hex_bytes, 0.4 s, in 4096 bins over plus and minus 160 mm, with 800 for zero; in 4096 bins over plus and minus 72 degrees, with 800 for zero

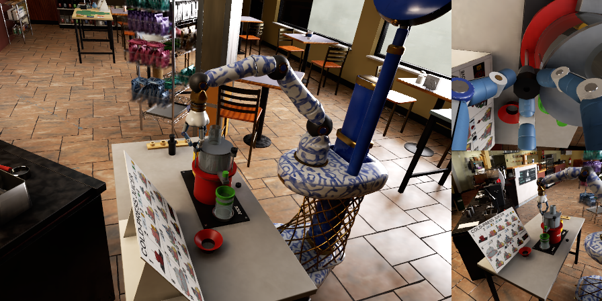R -64 604 1096, 0 100 0, 100 0 -7, 25, tips 0 -21 147, 18 10 147, -16 10 148. Base. Camera 878, 4 50 87, 100 -9 0

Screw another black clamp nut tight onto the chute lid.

7FB7F48017FE7FFBE9DC68009837086406F468A9C46F5687800800800
